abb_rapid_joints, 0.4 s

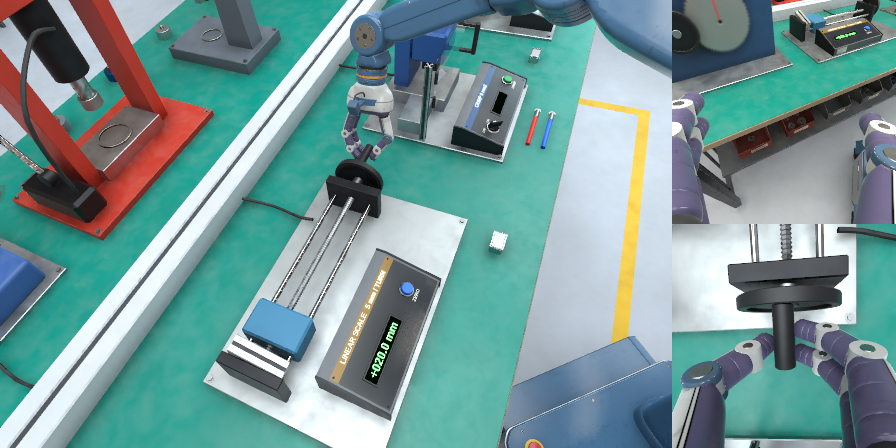R joints 134 74 52 -24 -67 -6, 436 -677 112, 22 29 -93, 71 -71 -5, 13, tips 0 -16 146, 12 16 147, -12 14 147. L joints 121 42 69 46 -74 -45, 623 329 222, 30 -87 -40, -95 -30 -8, 126, tips 0 75 145, 12 -74 147, -12 -74 147. Torso joints 766. Camera 663 -58 772, -13 -57 -81, -94 34 -9
T_ROB_R: MoveAbsJ [134.1,73.5,51.8,-23.9,-66.6,-6.3], vmax, fine, tool0;
T_ROB_R: g_MoveTo 13.5;
T_ROB_R: Set_thumb [0.0,-15.7,145.9];
T_ROB_R: Set_index [11.5,15.7,147.1];
T_ROB_R: Set_middle [-11.5,14.0,146.7];
T_ROB_L: MoveAbsJ [121.2,41.5,69.3,45.9,-73.8,-45.1], vmax, fine, tool0;
T_ROB_L: g_MoveTo 126.1;
T_ROB_L: Set_thumb [0.0,75.1,145.4];
T_ROB_L: Set_index [11.5,-74.1,146.5];
T_ROB_L: Set_middle [-11.5,-74.1,146.5];
Set_torso [765.9];

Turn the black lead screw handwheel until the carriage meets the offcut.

T_ROB_R: MoveAbsJ [139.2,75.9,54.4,-30.7,-72.9,-0.7], vmax, fine, tool0;
T_ROB_R: g_MoveTo 12.5;
T_ROB_R: Set_thumb [0.0,-15.6,145.9];
T_ROB_R: Set_index [11.5,14.1,146.9];
T_ROB_R: Set_middle [-11.5,13.2,146.4];
T_ROB_L: MoveAbsJ [121.2,41.5,69.4,46.0,-73.7,-45.1], vmax, fine, tool0;
